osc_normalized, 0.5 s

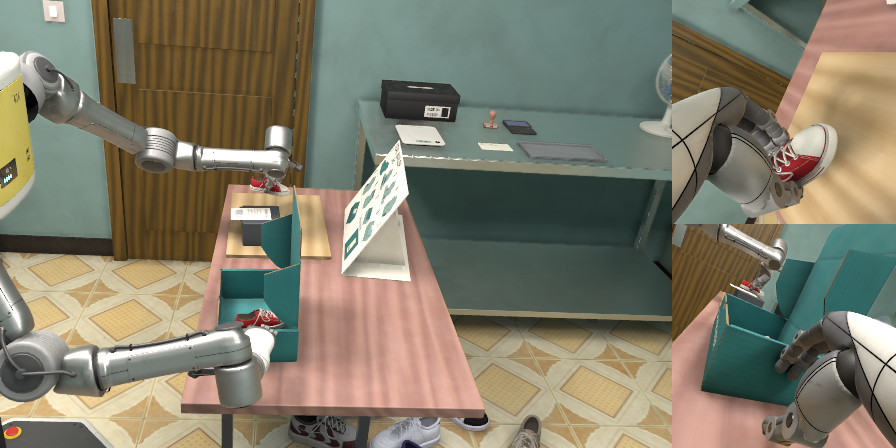R 621 -165 49, -3 56 -83, 30 80 53, 49, tips 13 18 134, 25 83 135, 6 84 135, -12 85 132. L 639 607 105, -34 13 -93, -35 -94 0, 28, tips 15 -28 134, 25 -74 135, 7 -71 136, -11 -70 131. Base. Camera 666 -1244 922, 9 89 -45, 99 -6 8

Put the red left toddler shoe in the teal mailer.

[0.000, 0.000, 0.000, 0.000, 0.000, 0.000, 0.05, 0.000, 0.000, 0.000, 0.000, 0.000, 0.000, 0.000, 0.000, 0.000, 0.000, 0.000, 0.000, 0.000, 0.002, 0.026, 0.000, 0.000, 0.000, 0.76, 0.000, -0.027, -0.007, -0.006, 0.012, -0.006, -0.004, 0.013, -0.005, 0.000, 0.000, 0.000, 0.000, 0.000, 0.000]
